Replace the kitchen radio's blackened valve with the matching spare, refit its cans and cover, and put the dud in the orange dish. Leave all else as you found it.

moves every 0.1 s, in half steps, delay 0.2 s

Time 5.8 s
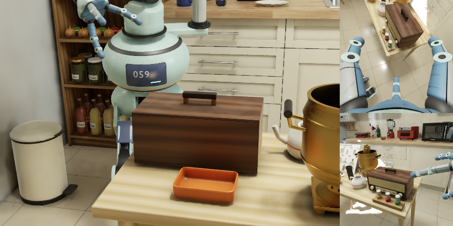C520 R459553570559558444421527445142t500418647i571541647m429541647e457445637

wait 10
B501499501
B503496504
B505493509
B507489513
B510485517
B513482521
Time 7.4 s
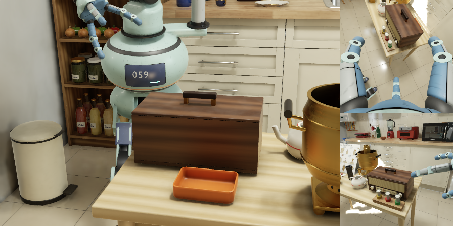C520 R459553568560558445422527443142t500418647i571541647m429541647e455445635

B516479525
B518477528
B520474532
B521471535
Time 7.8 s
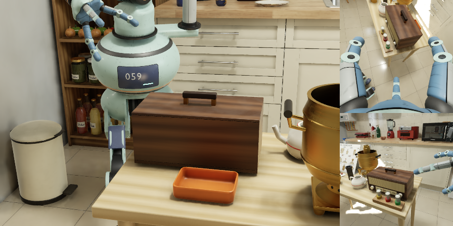C520 R457553561564558449426527438142t500418647i571541647m429541647e449445626

B523469538
B524468539
B526466541
B527464543
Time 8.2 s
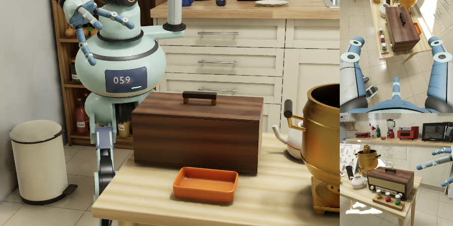C520 R456553549569558456433527430142t500418647i571541647m429541647e441445613

B528464544
B529463545
B528463545
B528463545
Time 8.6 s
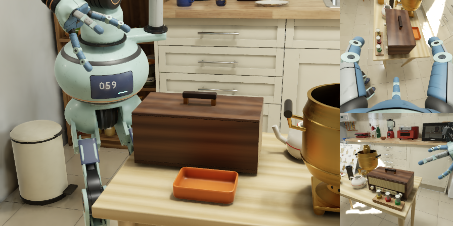C520 R457553532575558467445527421142t500418647i571541647m429541647e433445595

B528464545
B527464544
B526465542
B526466541
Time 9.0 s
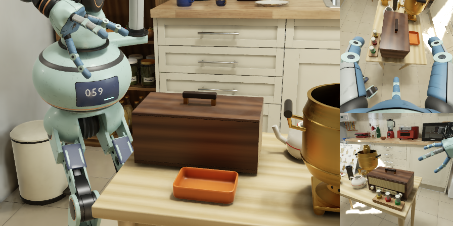C520 R460553520578558476455527415142t500418647i571541647m429541647e428445577

B525467539
B523470536
B521472534
B519475531
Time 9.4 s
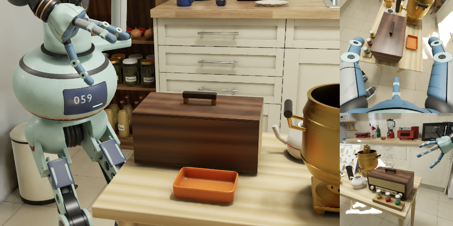C520 R465553505581558487466527410142t500418647i571541647m429541647e426445560

B516477528
B514480524
B512484520
B510487515
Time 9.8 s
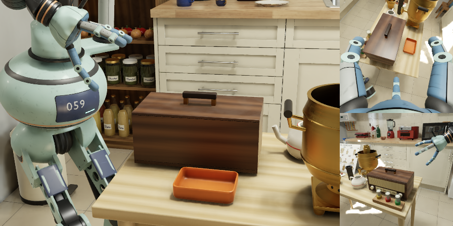C520 R468553498581558494474527407142t500418647i571541647m429541647e425445548

B507490511
B504494507
hold
hold
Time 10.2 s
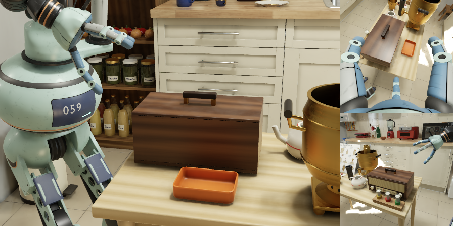C520 R471553493581558497478527406142t500418647i571541647m429541647e425445543

hold
hold
hold
R513494502499500506500t500511500i491495500m509495500
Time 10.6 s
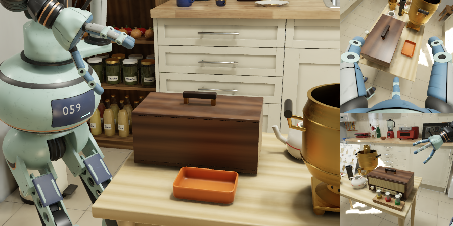C520 R471553494581558497478527406142t500418647i571541647m429541647e425445543

R526488506499498515500t500512500i490494500m510494500
R544482511500496527500t500511500i491495500m509495500
R556480513501496534500t500507499i491495499m509495499
R563482514499496538500t500506500i491495500m509495500
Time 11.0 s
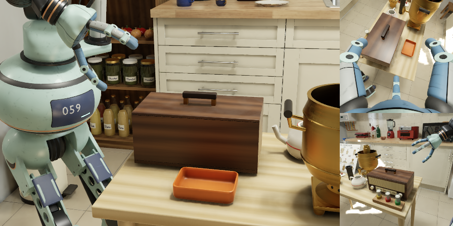C520 R476551495575567498476524406124t500430647i561535647m439535647e427442550

R563490512499494538500t500505500i491495500m509495500
R563500512499496538500t500506500i490494500m510494500
R565508513499496538500t500507500i490494500m510494500
R565516513498496535500t500508500i490494500m510494500
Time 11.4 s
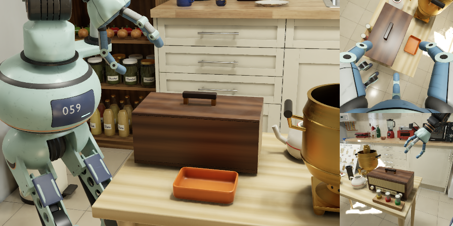C520 R487549497556583500474517405106t500436647i552530647m448530647e429441558

R563524514498496535500t500508500i490494500m510494500
R564534515499496538500t500508500i490494500m510494500
R564542515499496538500t500508500i496498500m505497500
R563548512498496535500t500508500i495497500m505497500
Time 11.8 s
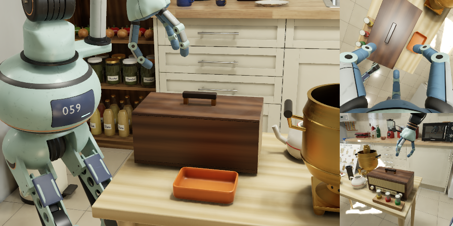C520 R503555501527596501474508404078t500447647i538522647m462522647e439444552

R557552511499496533500t500511500
R542542510498498526500t500503500i494496499m506497499
R526528506499500515500t500515497i479488493m521488493
R512512504499500506500t500504499i495497499m505497499
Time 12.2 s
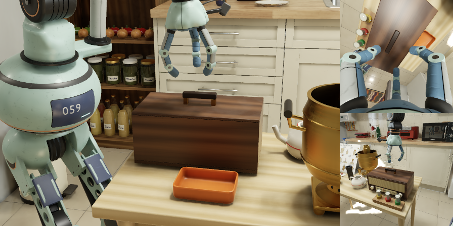C520 R513564503505600500475501403065t500457647i534520647m466520647e455453545

Rt500516496i486492495m513492495
Rt500497501i511506503m489506503
hold
hold
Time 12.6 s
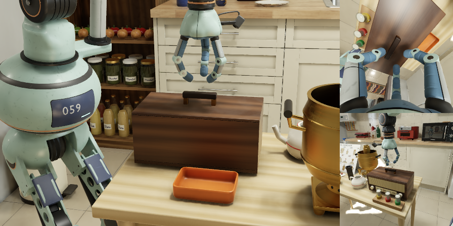C520 R516567504500600500475499403037t500469644i521512643m479512643e457455545

hold
hold
hold
Ri491495500m509495500
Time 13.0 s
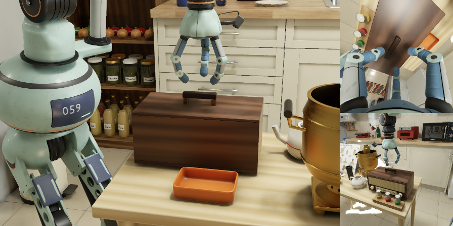C520 R516567504500600500475500403059t500462646i533518646m467518646e457455545

Ri491495503m509495503
Ri491495503m509495503
Ri490495502m510495502
Ri487493499m513493499
Ri486492497m514492497
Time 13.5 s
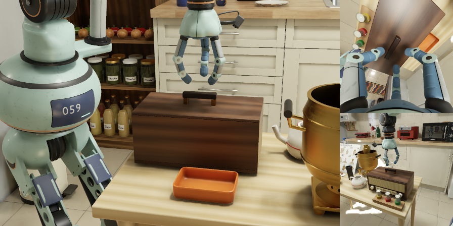C520 R516567504500600500475500403047t500462646i524514649m476514649e457455545

hold
hold
hold
R496512500t500504501i495497500m505497500
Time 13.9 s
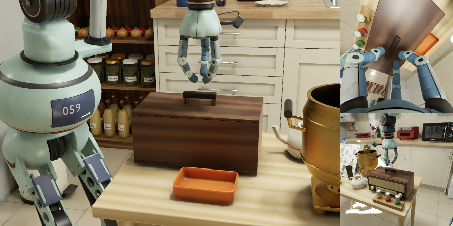C520 R516567504500600500475500403025t500462646i510506647m490506647e457455545

R492524503t500504500
R492538503t500505500i495497500m505497500
R497544501t500505500
R497540501t500505500
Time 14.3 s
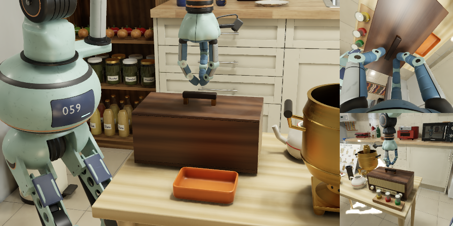C520 R514570504500600500475500403018t500465647i507504647m493504648e458456544

R497530501t500505500
R500516500t500505500
Rt500505500
Rt500501500i496499498m504499498
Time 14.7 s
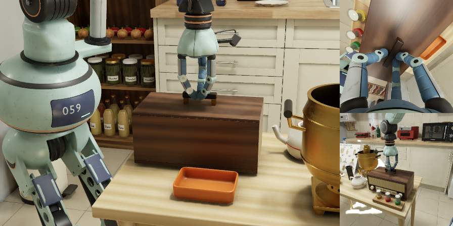C520 R514578504500600500475500403013t500471647i507503648m493503648e461459542

R500500500t500513495i481490487m519490487
Rt500526487i467482470m533482470
Rt500534479i460478455m540478455
Rt500533480
hold
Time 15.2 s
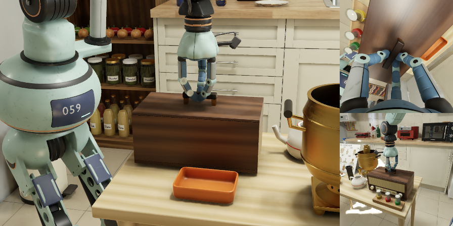C520 R514578504500600500475499403006t500476645i505501646m495501646e461459542

Ri460479457
hold
R500492500
R500480500
R489470499500506500500
R472468497500518500500
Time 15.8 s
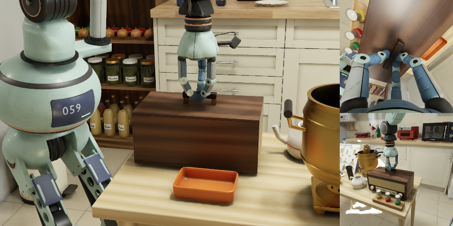C520 R514577504500600499475499403006t500476645i505502647m495502647e460458542

R460474495500528500500
R451488495500534500500
R448496496500536500500
R445498494499538502500
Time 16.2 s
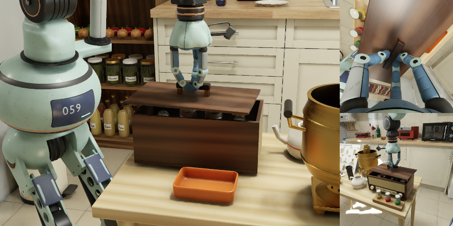C520 R508572503500600499461499408006t500476645i505502647m495502647e454453544

R446500495499538502500
R446500495499538502500
R445500494499538502500
R446498495499538502500
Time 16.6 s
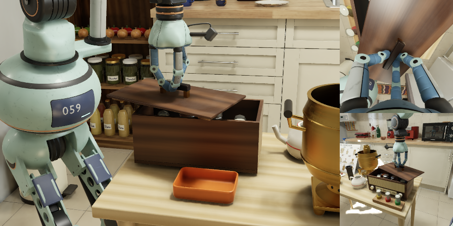C520 R496572502499600499436499423006t500476645i505502647m495502647e448450546

R450506497499534502500
R456518498499530502500
R471526496500520500500
R486524497500510500500
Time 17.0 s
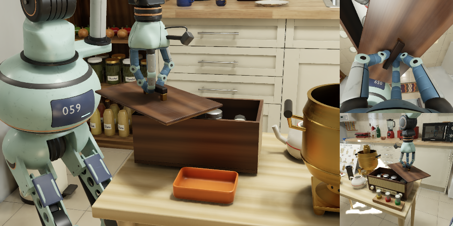C520 R484573501498600499418498443006t500476645i505502647m495502647e445448546

R496516500
R500506500
hold
hold
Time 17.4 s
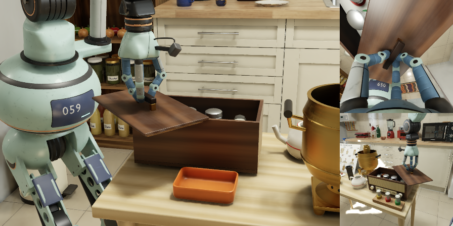C520 R481578501498600499414498449006t500477645i505502647m495502647e446450544

R500502500
R500506500
Rt500531482
hold
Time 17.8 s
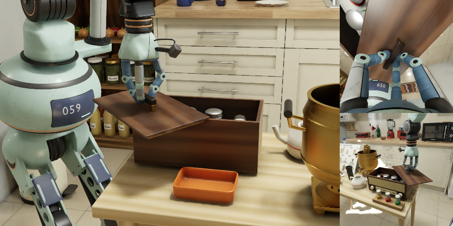C520 R481578501498600499414498449006t500477645i505502647m495502647e446450544

Rm539478456
hold
R500504500t500530482i461478457m539478457
Rt500522489i472484473m528484473
Rt500506498i498500493m501500493
Rt500494502i519512500m480512500
Rt500491502i522512500m478512500
Rt500490502i521511502m479510502
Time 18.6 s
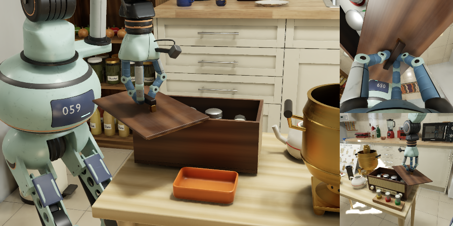C520 R481578501498600499414498449013t500476645i507506644m492506644e446450544

Rt500495501i511505501m490505501
Rt500499500i504502501
Rt500501500
hold
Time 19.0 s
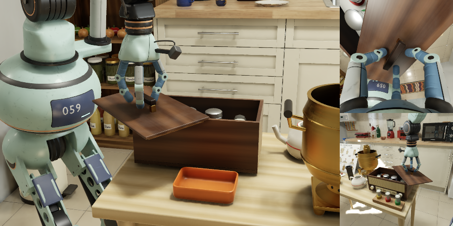C520 R481579501498600499414498449047t500469647i527516647m473515646e446450544

Rt500501500
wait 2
R500486500t500492500i506504500m493504500
R502472501
R504454502500496500500t500494500
R508442502500490500500
R517458502500478500500
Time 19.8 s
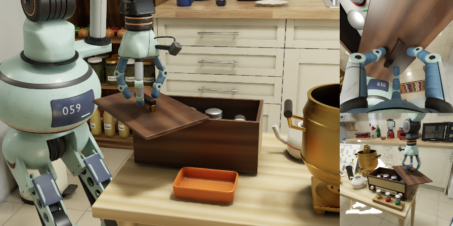C520 R482573501498600499415498448060t500461647i533519647m467519646e443448547

R525484504502468501500
R529502504502464501500
R531508505500462500500
R530510506500462500500
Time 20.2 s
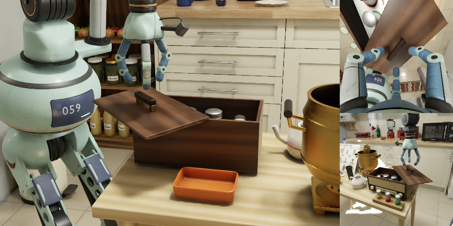C520 R486567502498600499425498434062t500461647i533520647m466519646e443447549

R529512506502462501500
R529510504501464498500
R529510504501462498500
R529510506500462500500
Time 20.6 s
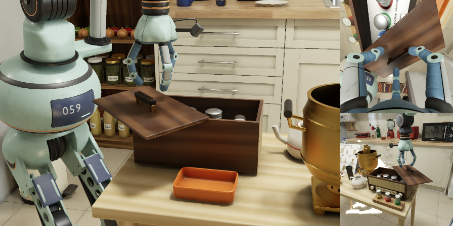C520 R493570503499600498450498413062t500461647i533520647m466519646e447449547

R529512506500462500500
R529512506500464500500
R530510506503464499500
R529510504503464499500
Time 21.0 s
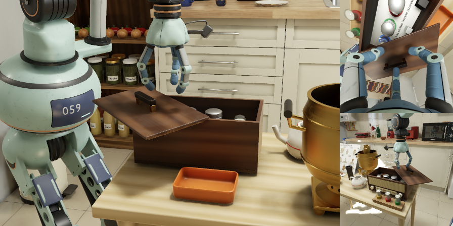C520 R499572504499600498474498404062t500461647i533520647m466519646e451451546

R529512506500462500500
R529510506500464500500
R529510506500464500500
R529510504501462498500
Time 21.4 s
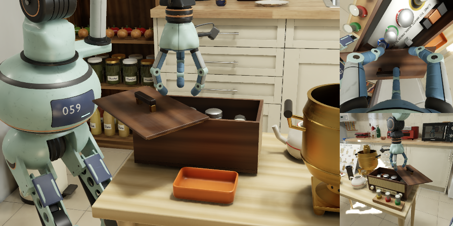C520 R505574505499600499502499400062t500461647i533520647m466519646e455454544

R531512505501462498500
R529510506500464500500
R529510506500464500500
R529512506500464500500
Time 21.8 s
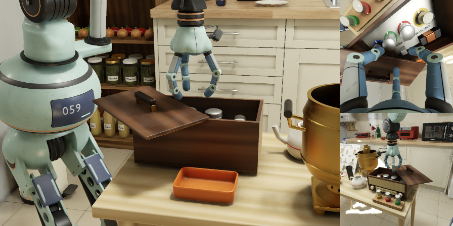C520 R512576506500600499530499405062t500461647i533520647m466519646e459457543

R531510505501462498500
R529510504503462499500
R529510506500464500500
R524510506500470500500
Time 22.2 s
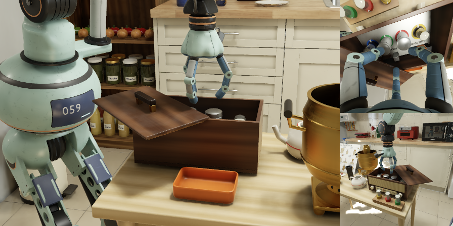C520 R519579507500600499559500419062t500461647i533520647m466519646e464460543

R519506503500476500500
R511502501
R502502501500496500500
hold
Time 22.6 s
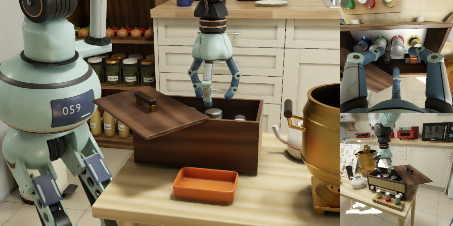C520 R523580508500600499572499430062t500461647i533520647m466519646e466462542

hold
hold
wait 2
R500510500t500505500i495497500m504498500
R500524500501502498500
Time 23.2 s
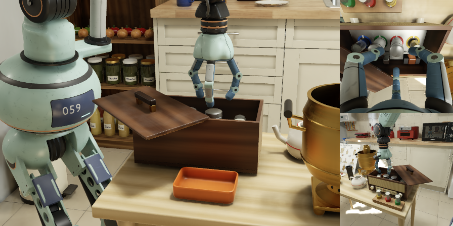C520 R523580508500600499572500431062t500461647i533520647m466519646e466462542

R500538500t500505500i495497500m504498500
R501544498t500505500i495497500m504498500
R500542500t500505500i495497500m504498500
R500532500t500505500i495497500m504498500
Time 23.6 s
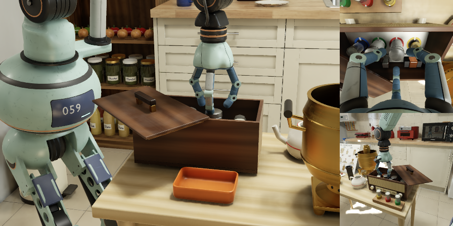C520 R523588508500600500571499430050t500467647i528516647m470517646e469466540

R500516500t500505500i495497500m504498500
R500504500t500505500i495497500m504498500
Rt500505500i495497500m504498500
Rt500500499i499499499m504498500
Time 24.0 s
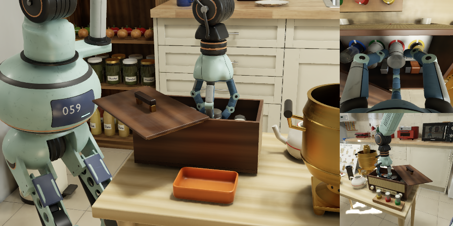C520 R523592508501600500571499430038t500474647i522513647m475514646e471468539

Rt500504499i495496498m503498499
Rt500510496i487492494m511494495
Rt500514495i483490492m514492493
hold
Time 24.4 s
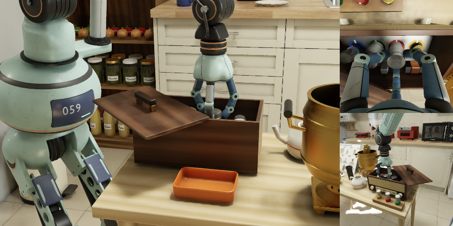C520 R523592508501600500571499430036t500475647i522512647m477514646e471468539

R500498500
R500488500i484492493
R500470500
R500442500
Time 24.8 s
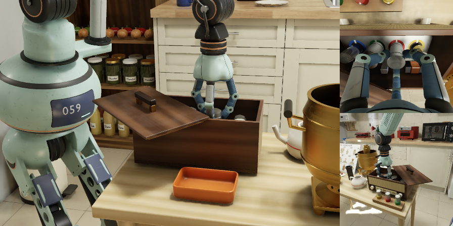C520 R523591508501600500571499430034t500475646i521512647m477514646e470467539

R503418499
R507402504500496500500
R513404509499492502500t500513495i483490492m516490493
R531428523501480503500t500515494i481489491m518489492
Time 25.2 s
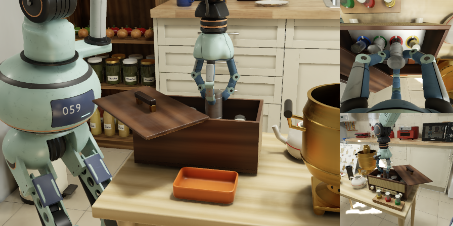C520 R524575508501600499572499431034t500476646i521512647m477514646e464460544

R550456534502468501500t500516493i479488489m520488490
R560482541500464500500
R562498545500462500500t500511495i486492493m514492494
R561510544500462500500
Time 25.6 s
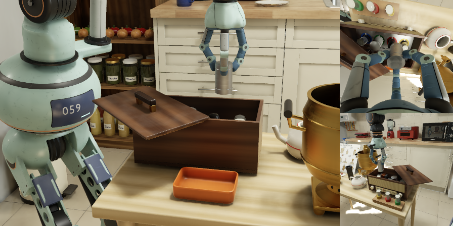C520 R533563515500600499585499447034t500476646i520512646m476513646e465458548

R560516541500462500500
R560530541500462500500
R559546543501464498500
R553570541501466498500
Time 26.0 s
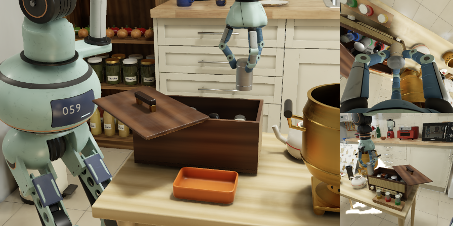C520 R546567525500600499596500474034t500475646i520512647m476513646e474465550

R543588531500472500500t500512495i485491492m516491493
R529600519500482500500t500514494i483490491m518490492
R514604512501490498500t500516494i481489490m520489491
R504592504t500516493i480489489m520489490
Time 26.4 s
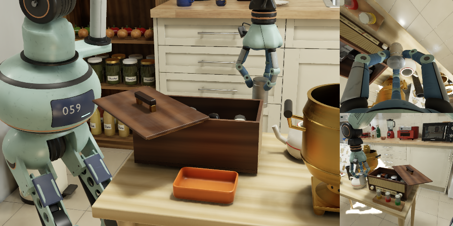C520 R556588532499600500600501495034t500476646i520512646m476513646e485477551

R499574502
R497550501
R498528499t500511496i486492494m515492494
R500510500
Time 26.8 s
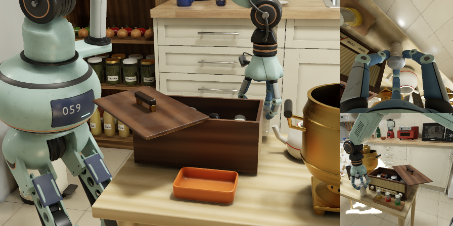C520 R556602532500600500600500496034t500476646i520512646m476513646e491486550

hold
R500502500
hold
Rt500509497i489494495m511494496
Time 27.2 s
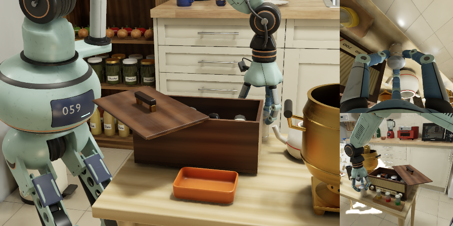C520 R556603532501600500600499496034t500475646i520512647m477514646e491487550

Rt500503499i496498499m504498499
Rt500499500i501501500m499501500
Rt500497500i503502500m497502500
Rt500495500i504502500m496502500
Rt500493500i508504500m494503500
Rt500495500i506503500m497502500
Ri503502500m499500500
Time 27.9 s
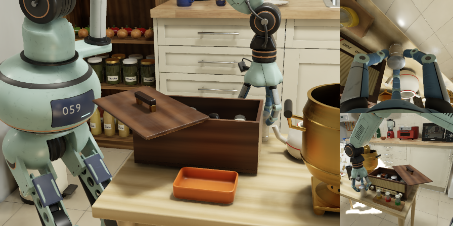C520 R557603532500600500600500496043t500471647i524514647m473516646e491487550

hold
hold
R500486500m501500500
R500468500
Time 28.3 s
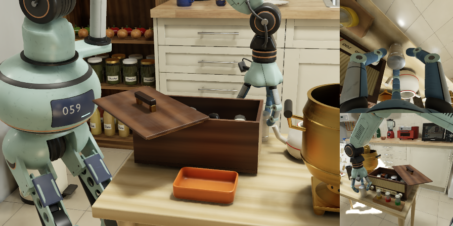C520 R557603532500600500600500496050t500467647i529517647m471516646e491487550

R498442499
R496420496500504500500
R482404486500512500500
R469406477500520500500
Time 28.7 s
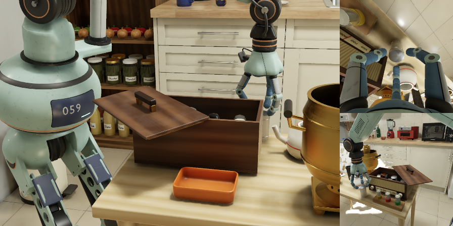C520 R556591532501600500600499495050t500467647i528517647m472517646e487480551

R455430466500528500500
R445458459501536503500
R441486457501538503500
R439504456500538500500
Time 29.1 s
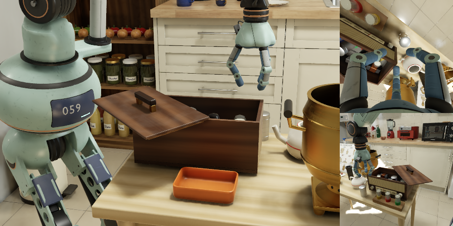C520 R547576525501600500597499475050t500467647i528517647m472517646e477468549

R439516456500538500500
R441524457500538500500
R441528457499538502500
R444528460499534502500
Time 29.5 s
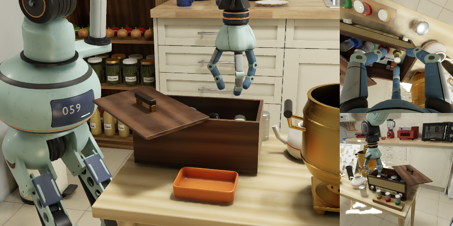C520 R533579515501600500585499447050t500467647i528517647m472517646e471464545

R455524468500528500500
R471516478500518500500
R487508491500508500500
hold
